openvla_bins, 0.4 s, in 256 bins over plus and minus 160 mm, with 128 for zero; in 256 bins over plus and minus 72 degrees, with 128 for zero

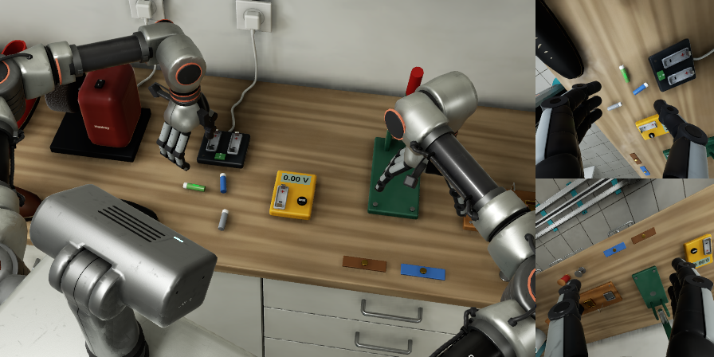R 280 25 1317, 1 63 78, -86 -39 32, 126, tips 0 -75 145, 23 74 147, 0 74 147, -23 74 147. L -158 -66 1521, 0 63 77, 65 -59 48, 77, tips 0 53 146, 23 -42 147, 0 -42 147, -23 -42 147. Camera 1285, -1 -63 -78

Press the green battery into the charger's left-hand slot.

128 128 128 128 128 128 255 128 128 128 128 128 128 128 128 128 128 128 128 125 162 175 127 101 95 91 128 120 128 128 140 128 128 140 128 128 140 128
